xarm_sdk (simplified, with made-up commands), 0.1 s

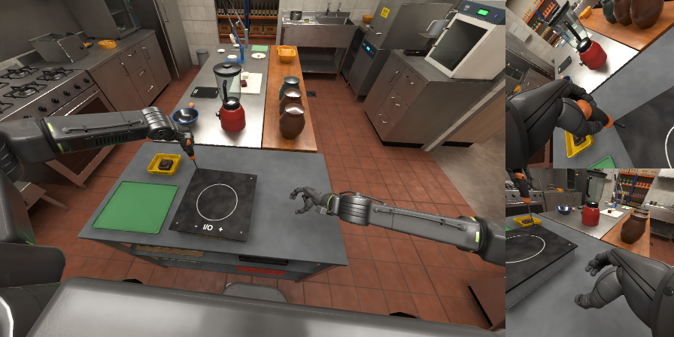R 417 -117 173, -10 51 -85, 98 21 1, 44, tips 13 11 105, 20 68 105, 6 68 105, -8 34 55, -18 33 50. L 579 306 257, -3 0 -100, -100 -4 3, 25, tips 13 -19 104, 20 -57 106, 5 -58 105, -9 -36 47, -18 -35 43. Base. Head 6 51. Camera 129 8 724, 62 6 -78, 10 -99 0
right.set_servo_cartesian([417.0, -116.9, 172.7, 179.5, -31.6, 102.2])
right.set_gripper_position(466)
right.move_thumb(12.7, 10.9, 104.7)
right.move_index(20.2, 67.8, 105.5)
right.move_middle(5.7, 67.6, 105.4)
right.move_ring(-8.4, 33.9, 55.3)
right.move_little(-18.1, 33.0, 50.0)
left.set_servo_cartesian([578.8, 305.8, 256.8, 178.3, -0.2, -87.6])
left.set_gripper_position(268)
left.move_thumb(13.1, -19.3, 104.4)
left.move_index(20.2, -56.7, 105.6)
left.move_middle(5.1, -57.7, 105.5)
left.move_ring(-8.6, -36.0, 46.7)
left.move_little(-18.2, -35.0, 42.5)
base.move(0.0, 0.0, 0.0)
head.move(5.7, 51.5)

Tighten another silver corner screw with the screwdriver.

right.set_servo_cartesian([417.0, -116.9, 172.5, 179.4, -31.7, 102.2])
right.move_thumb(12.9, 11.0, 104.8)
right.move_ring(-8.5, 33.9, 54.5)
right.move_little(-17.9, 33.0, 50.1)
left.set_servo_cartesian([582.4, 305.5, 258.9, 179.8, -0.1, -51.1])
left.set_gripper_position(108)
left.move_thumb(13.5, -38.5, 98.2)
left.move_index(18.4, -47.0, 102.5)
left.move_middle(5.0, -47.8, 101.9)
left.move_ring(-8.7, -36.1, 46.5)
left.move_little(-17.9, -34.9, 42.5)
base.move(0.0, 0.3, 0.0)
